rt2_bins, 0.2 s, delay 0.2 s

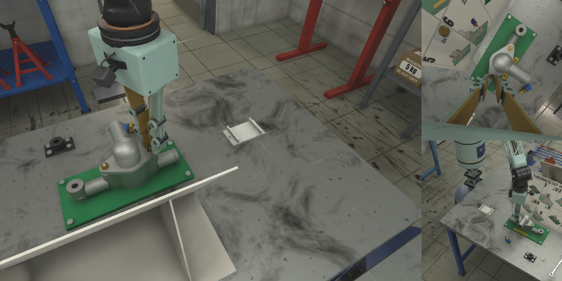R 834 -542 99, 0 0 -100, 42 -91 0, 20. Camera 923 -121 538, -33 -60 -73, -88 47 2

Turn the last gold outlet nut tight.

0 129 126 128 128 128 174 255
